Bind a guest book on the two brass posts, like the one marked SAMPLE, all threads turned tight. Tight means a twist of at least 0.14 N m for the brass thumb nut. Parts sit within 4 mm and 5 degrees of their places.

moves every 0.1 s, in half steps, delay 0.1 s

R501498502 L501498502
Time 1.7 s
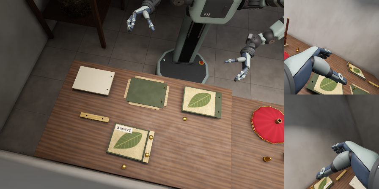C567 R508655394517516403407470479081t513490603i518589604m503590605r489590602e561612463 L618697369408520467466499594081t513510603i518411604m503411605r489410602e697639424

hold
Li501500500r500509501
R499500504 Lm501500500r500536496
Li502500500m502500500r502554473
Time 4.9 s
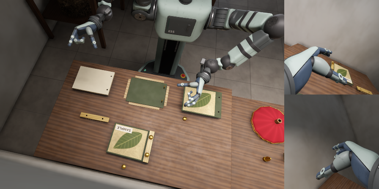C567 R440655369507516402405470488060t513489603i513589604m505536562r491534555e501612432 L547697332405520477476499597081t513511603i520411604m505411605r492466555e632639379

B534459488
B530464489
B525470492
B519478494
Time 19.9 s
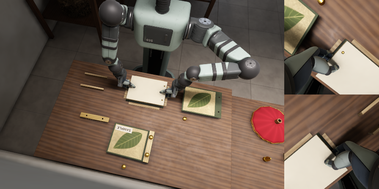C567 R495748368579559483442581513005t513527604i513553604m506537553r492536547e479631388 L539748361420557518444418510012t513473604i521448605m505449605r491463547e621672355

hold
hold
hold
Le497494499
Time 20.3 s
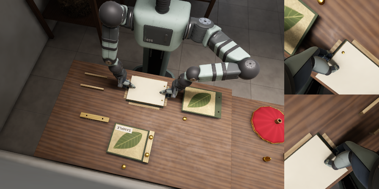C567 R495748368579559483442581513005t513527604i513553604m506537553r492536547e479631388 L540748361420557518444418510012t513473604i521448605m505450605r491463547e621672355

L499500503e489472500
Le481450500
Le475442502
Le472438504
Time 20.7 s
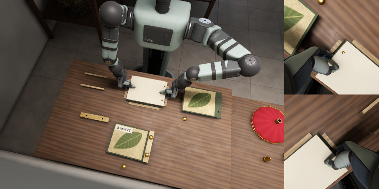C567 R495748368579559483442581513005t513527604i513553604m506537553r492536547e479631388 L540748361420557518444418510012t513473604i521448605m505450605r491463547e617663355

Le466440506
Le460440506
L499500503497502499500e451442507
Le448444508
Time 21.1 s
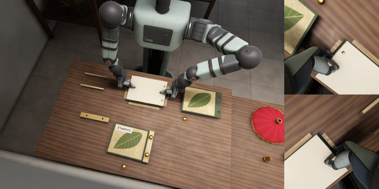C567 R495748368579559483442581513005t513527604i513553604m506537553r492536547e479631388 L540748361420557518443418510012t513473604i521448605m505450605r491463547e609650357

Le443448512
L499502503500500500500e436450512
Le431454514
Le427460515
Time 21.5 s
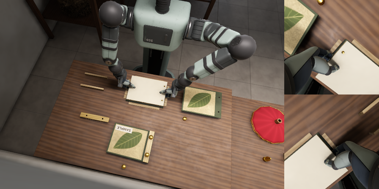C567 R495748368579559483442581513005t513527604i513553604m506537553r492536547e479631388 L540748361420557518444418510012t513474604i521448605m505451605r491463547e596639360

Li499505499m500504498e423466517
Le419474516
Le417480517
L499502503500502500500e415488518
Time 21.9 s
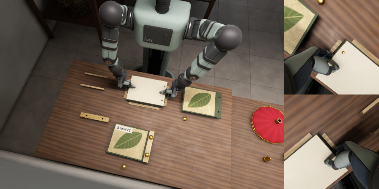C567 R495748368579559483442581513005t513527604i513553604m506537553r492536547e479631388 L540748361420557518443418510012t513474604i521448605m505450605r491463547e580632364

Le413496518
Le414504520
Re484500502 Le429508517
Re450498507
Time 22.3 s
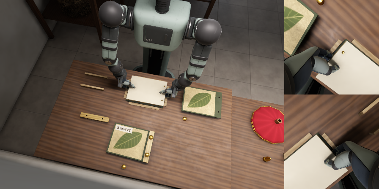C567 R495748368579559483442581513005t513527604i513553604m506537553r492536547e477631388 L540748361420557518443418510012t513474604i520448605m505450605r491463547e563631369

Re425500510
Re417506511
Re419514512
Re421520511
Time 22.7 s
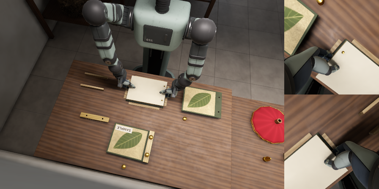C567 R495748368579559482443581513005t513527604i513553604m506537553r492536547e459632391 L540748361420557518444418510012t513474604i520448605m505451605r491463547e562632369

R501498502499498503500e423528510
Re427534511
Re433540509
Re437544508
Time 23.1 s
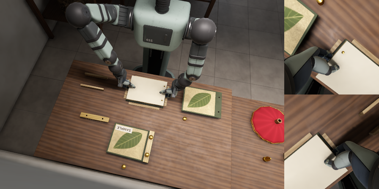C567 R495748368579559483442581513005t513527604i513553604m506537553r492536547e443640393 L540748361420557518443418510012t513474604i520448605m505450605r491463547e562632369

Re441548508
Re447554506
Re451554507
R502498499e457554505
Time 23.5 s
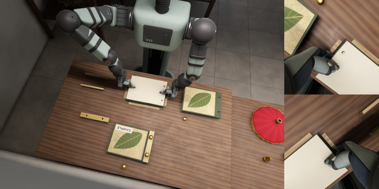C567 R495748368579559483442581513005t513527604i513553604m506537553r492536547e430651396 L540748361420557518443418510012t513474604i520448605m505450605r491463547e562632369

R502498499500500500500t502510497i501492498r500501500e465554504 Lt500490497i499504499m500503498
R496498501t501504499i501497499r500501500e477536506 L503502503t500496499i500502499m500501499
R492498503t500499500i500501500r500499500 L507500502t500501500i500499500m500499500
R485496505r500499500 L517498500
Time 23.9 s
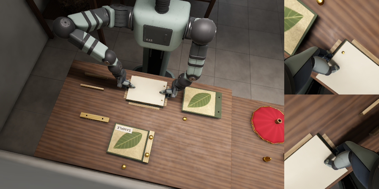C567 R494748368579559482443581513006t513527604i513553604m506537553r492536547e424659397 L540748361420557518444418510013t513475605i520448605m505450605r491463547e562632369

R477492506t500499500i500501500 L527496497m500498500
R477482506 L528484496t500500499i500499500m500498500
R481468507 L527470497t500502500i500497500m500497500
R493454505t500497500i500501500m500499504r500499503 L527454499i500496500m500497499
